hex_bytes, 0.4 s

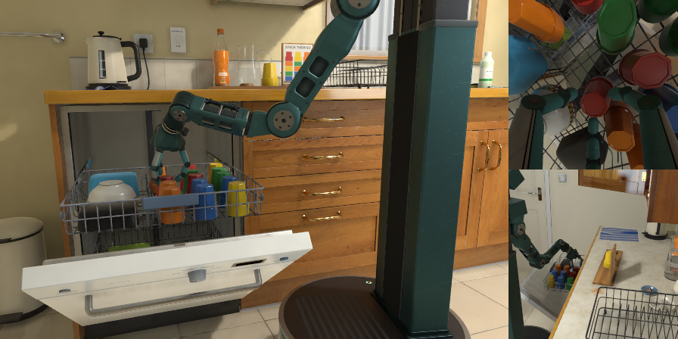R -268 235 1120, -16 97 18, 62 24 -74, 56, tips 0 -36 152, 31 18 153, -32 19 153. Base. Camera 890, 0 19 98, 100 1 0

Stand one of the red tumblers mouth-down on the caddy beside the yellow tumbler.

801824895800800800C8180083A8007CA7E180082D7E67FF800800800
